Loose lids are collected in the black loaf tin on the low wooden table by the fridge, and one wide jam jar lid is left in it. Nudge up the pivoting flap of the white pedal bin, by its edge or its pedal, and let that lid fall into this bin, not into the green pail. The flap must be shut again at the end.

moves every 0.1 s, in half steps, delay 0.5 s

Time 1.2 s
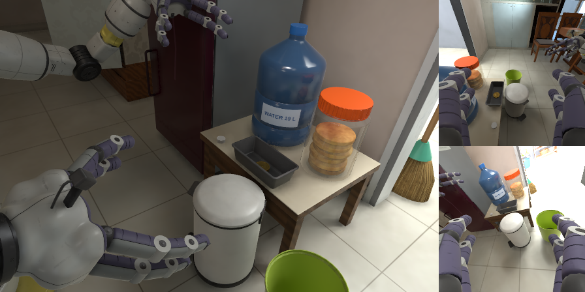C536 R476604343555541573564536432202t529383735i529616735m471616735r471384735e381649209 L487573511553534422418497443202t529617735i529383734m471383734r471617734e361630569

hold
Rt500512505i500494503m500494503r500506503
Rt500558516i500470511m500470511r500530511
Rt500609511i500435516m500435516r500565516
Rt500643484i500420513m500420513r500580513
Rt500622462i500428504m500428504r500572504
Rt500570467i500456499m500456499r500544499
Ri500488499m500487499r500513499
Rt498525482i500485499m500498499r500502499
Rt493506494i500456482m500493487r500507487
Rt481483502i500458457m500486459r500513460
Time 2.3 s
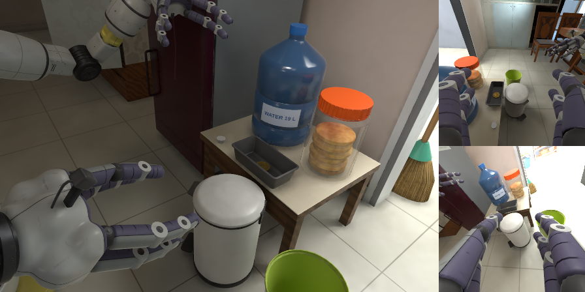C536 R476604343555541573563536432011t529514741i529550752m471550752r471450752e382649209 L487573511553534422418497443202t529617735i529383734m471383734r471617734e361630569

Rt475464505i500465431m500495433r500505433
Rt477462505i500475432m500504441r500496441
Rt490479501i500486453m500507461r500493461
Rt495493498i500507490m500504489r500497489
Rt498500499i500503495m500504494r500496494
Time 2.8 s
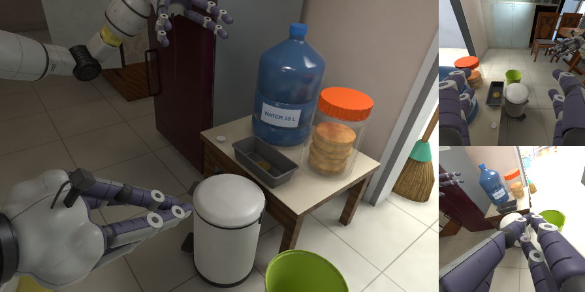C536 R476604343555541573564536432000t527534731i529547749m471515743r471485743e381649209 L487573511553534422418497443202t529617735i529383734m471383734r471617734e361630569

Rt499501499 Lt500499500i500501500m500501500r500499500
R503506507t500502500i500500495 L502502498502498502500t500488500i500512500m500512500r500488500
R505516519t500502500i500499498 L507504495503496507500i500512500m500512500r500488500
R510532538498502500500 L514510488508492514500t500489500i500511500m500511500r500489500
R517548558498504502500t500500501 L521516483513486520500t500494500i500511500m500511500r500489500
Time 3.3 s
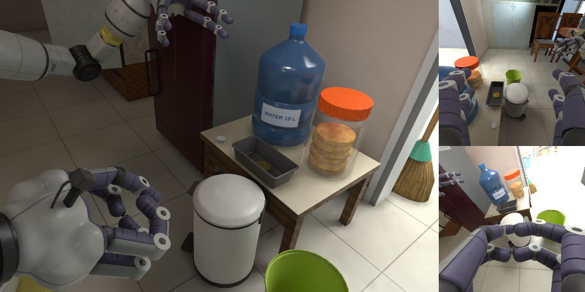C536 R476604343555541573564536432000t501498734i529518679m471516677r471484677e381649209 L487573511553534422418497443202t529617735i529383734m471383734r471617734e361630569

R518560574496504501500 L528520480516482523500t500495500i500511500m500511500r500489500
R513570579493504503500t500500501i500499499 L530522477516480525500t500495500i500511500m500511500r500489500
R509572581493508503500e532548574 L532524477516478525500t500493500i500511500m500511500r500489500
R505574580493508505500e529550582 L533524475516476525500t500492500i500511500m500511500r500489500
R503576580491508505500e528548584 L533524475516476525500t500492500i500511500m500511500r500489500
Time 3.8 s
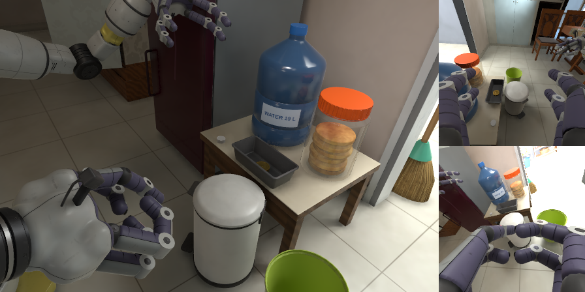C536 R478609349556542572563535431000t500500733i529519674m471518673r471482673e385652214 L489575509553541426421494439181t529604735i529396735m471396735r471603735e363625570

R499574577491510505500 L533524475516474523500t500492500i500511500m500511500r500489500
R497576579491512507500 L535528474515474521500t500492500i500512500m500512500r500488500
R495574576491512507500 L537528474515474521500t500491500i500512500m500512500r500488500
R493576576488512508500 L537528474515472521500t500491500i500512500m500512500r500488500
R491578576488512508500 L538528470515470519500t500490500i500512500m500512500r500488500
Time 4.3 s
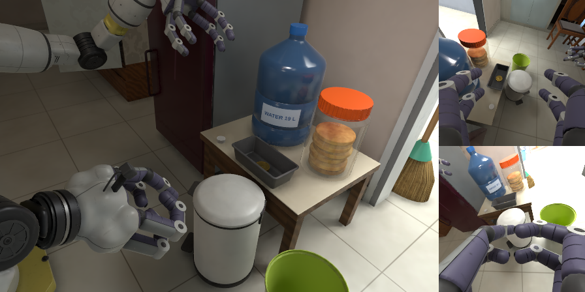C536 R481629371558548566558533426000t500500735i529518673m471518673r471482673e395664235 L498583503553564444437485424153t529593735i529414735m471414735r471586735e373612567

R489578577488512508500e506534596 L540530470513470516500t500490500i500512500m500512500r500488500
R487578575488514508500e502534598 L542532471513470516500t500490500i500512500m500512500r500488500
R486570569490514509500e517510576 L537530472512472514500t500491500i500512500m500512500r500488500
R488560559490512509500e556462530 L533526475510476510500t500489500i500512500m500512500r500488500
R489554553493510507500e585426502 L530524479509478508500t500488500i500512500m500512500r500488500
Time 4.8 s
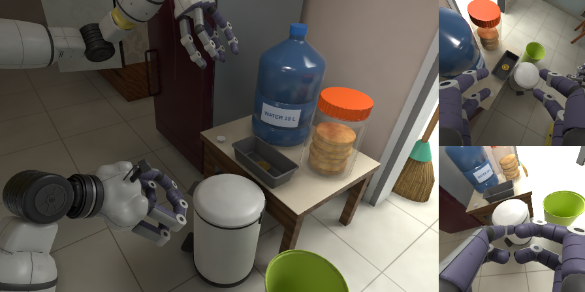C536 R480650392561557555548529417000t500500735i529518673m471518673r471482673e400674259 L508591497548581466461485409122t529579735i529432735m471432735r471568735e387601556

R489556551492510509500e590414509 L530526477509476506500t500488500i500511500m500511500r500489500
R486566556490512510500e583420535 L537532474509472508500t500488500i500506500m500506500r500494500
R486570560488514510500e570432563 L542534469509470508500t500487500i500504500m500504500r500496500
R483574564488514512500e552452586 L546538467509468506500t500493500i500501500m500501500r500499500
R484576568487516514500e535468601 L548544466510466504500t500494499i500510498m500510498r500490498
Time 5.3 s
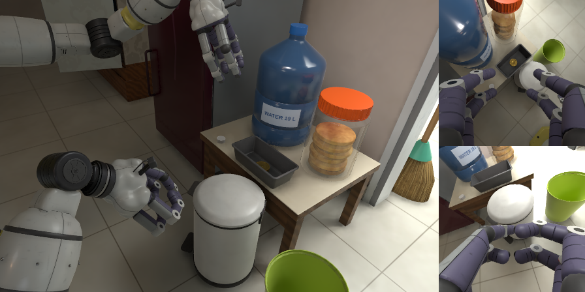C536 R478669410564566540534523409000t500500735i529518673m471518673r471482673e410671275 L517600491541590487488491401088t529563735i529449735m471449735r471551735e398593542

R481580574487518514500e533462613 L551546462508464503500i500501500m500501500r500499500
R477580575488520512500e534446619 L553544460506464501500t500493498i500508498m500508498r500492498
R478576571488520512500e530438623 L555544463505464497500t500497500i500495501m500495501r500505501
R478572569488520512500e520438623 L555546463503466494500
R479568561490518512500e509444615 L553546464501468492500
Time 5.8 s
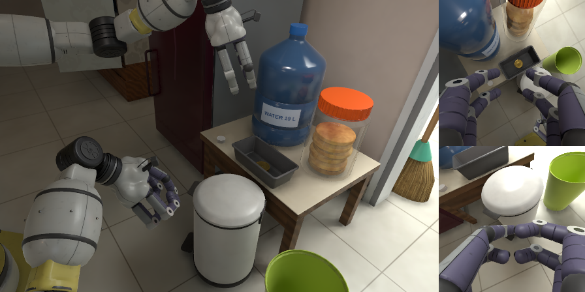C536 R474689425564573524519515403000t500500735i529518673m471518673r471482673e426656294 L528609484534594504516498401063t529546735i529458735m471458735r471542735e409588524

R484552548492514509500e499458589 L542536471502476490500i500498500m500498500r500502500
R488534536497510508500e498470560 L528522478499484492500
R492520521499504506500e499484530 L518514489499492492500
R497508508e502494502
hold
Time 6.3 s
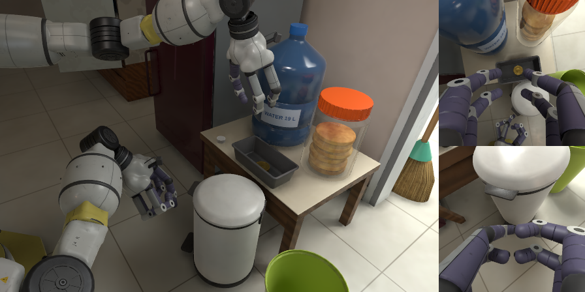C536 R468711444561580500496503400000t500500735i529518673m471518673r471482673e432641330 L542622475526595517548502412056t529541734i529459735m471459735r471541735e417581497

hold
R500500500502500502500
hold
R500500500 L500502500
R498510500e506500499 L500510500e504514490
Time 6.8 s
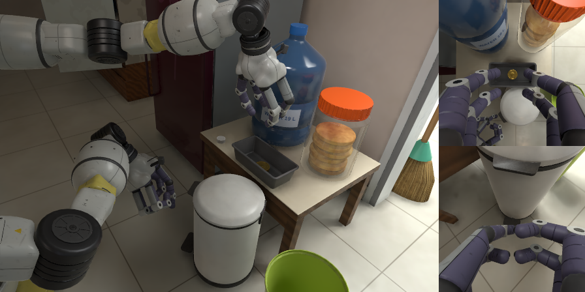C536 R466718450558581493489499401000t500500735i529518673m471518673r471482673e431637340 L548626471527594520558500419057t529542734i529459734m471459734r471542734e418581491

R498526500e512506502 L502528500500500502500e507544485
R498540500500500502500e518520503 L502548498e511572484
R498550500e520530503 L502560500e513588486
R498552500e517534505 L500556500502498500500e512586488
R500548500e515536505 L500548498e512578488
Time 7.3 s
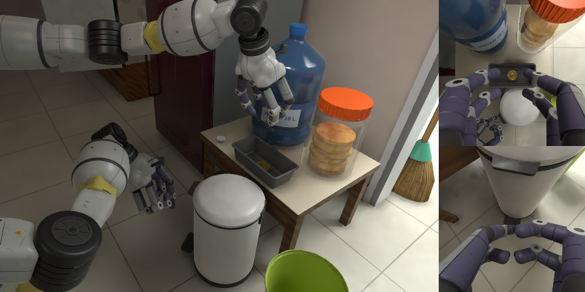C536 R466718450557582494489500401000t500500735i529518673m471518673r471482673e432637339 L548626471528594520558500418057t529542734i529458734m471458734r471542734e418583491

R500546500500500502500e515538505 L500548498e512574488
R500542500e516538503 L500544500e512570488
R500538500e515538505 L500538500e512564488
R500534500e515536505 L500534500e513560486
R500536500e517536505 L500534498e513562484
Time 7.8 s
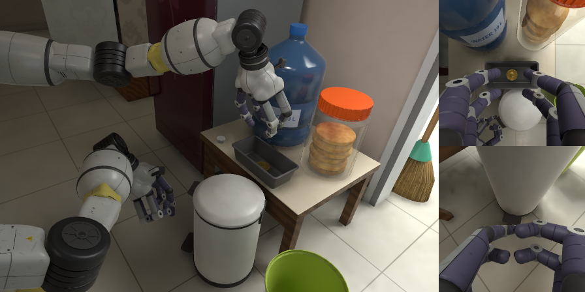C536 R465731450556582494489500401000t500500735i529518673m471518673r471482673e436645340 L548640471527594518558499418057t529542734i529458734m471458734r471542734e421605489

R502538500e517536507 L500540498e514566480
R504534501e519532507 L498532498e512564476
R504522503500500498500e521526508 L500518498e515558472
R504508501e517512507 L500502500504500499500e511538469
R504498501e509500506 L498492498e505514472
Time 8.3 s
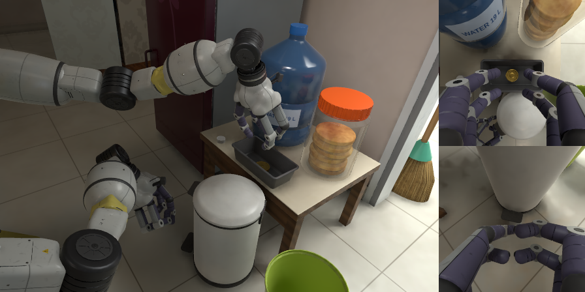C536 R465742450556583494489500401000t500500735i529518673m471518673r471482673e441656341 L548651471528594518558499418057t529542734i529458734m471458734r471542734e424625486

Le501496484
hold
L502512500
hold
L500496500
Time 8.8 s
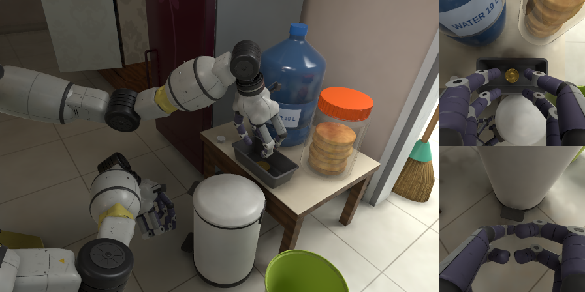C536 R466749450557582494489500401000t500500735i529518673m471518673r471482673e445661342 L548657471528594518558499418057t529542734i529458734m471458734r471542734e426638481

hold
hold
hold
hold
L504514501495500503500
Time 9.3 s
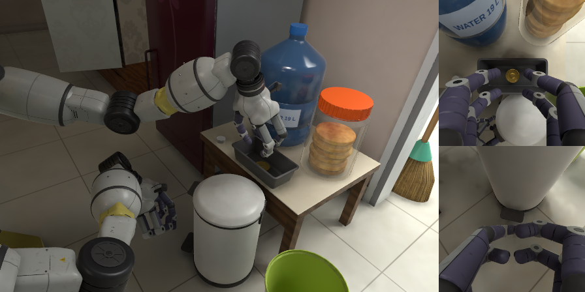C536 R466748450557582494489500401000t500500735i529518673m471518673r471482673e445660342 L548656471528594520558500418057t529542734i529458734m471458734r471542734e426637480

L508534503492500509500
L511554506491498515500
L513562506489498514500
L513566508490500512500
L511566508490500509500
